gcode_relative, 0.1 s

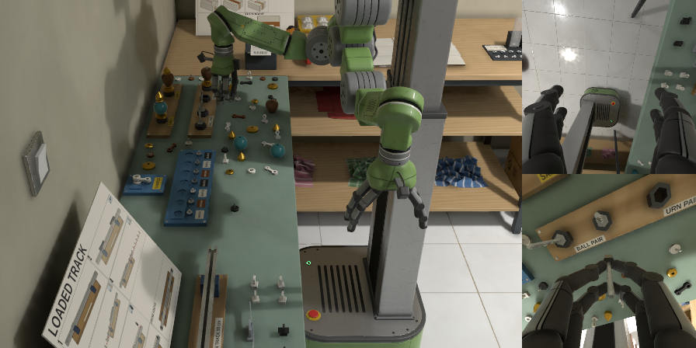R 426 -234 88, 0 0 -100, -35 -93 0, 5, tips 18 -9 147, 18 12 148, -18 5 146, -18 -6 146. L 54 565 210, 0 0 -100, 100 7 0, 126, tips 18 74 147, 18 -74 147, -18 -74 147, -18 74 147. Base. Camera 305 1602 1016, 0 -83 -56, -100 0 -1

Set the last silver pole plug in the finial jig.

T1 G91 G1 X7.8 Y-21.8 Z-1.0 A-0.1 B0.1 C-1.3 S0.0
